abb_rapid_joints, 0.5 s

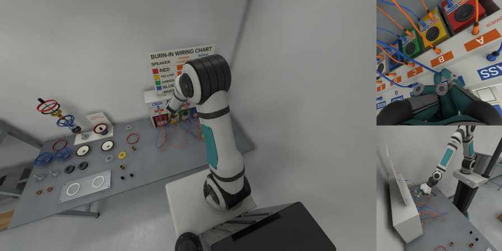R joints -9 28 118 56 -15 -53, 690 42 248, 69 -12 -71, 72 8 69, 28, tips 0 43 54, -14 8 65, 9 6 145, -9 6 144, 14 0 69. Torso joints 780. Base. Camera 12 163 918, 57 -20 -80, -33 -94 0
MoveAbsJ [-8.6,28.1,117.6,55.6,-15.3,-52.7], vmax, fine, tool0;
g_MoveTo 27.8;
Set_thumb [0.0,43.3,54.3];
Set_index [-13.5,7.7,64.5];
Set_middle [9.2,6.4,144.7];
Set_ring [-9.1,6.4,144.4];
Set_little [13.6,0.2,68.8];
Set_torso [780.0];
Set_base [0.0,0.0,0.0];

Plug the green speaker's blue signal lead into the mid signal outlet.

MoveAbsJ [-8.2,29.4,113.9,62.7,-13.9,-60.5], vmax, fine, tool0;
g_MoveTo 28.4;
Set_thumb [0.0,40.4,72.4];
Set_index [5.9,-2.1,23.6];
Set_middle [6.2,12.4,146.3];
Set_ring [-6.2,11.6,145.6];
Set_little [-4.7,4.8,19.5];
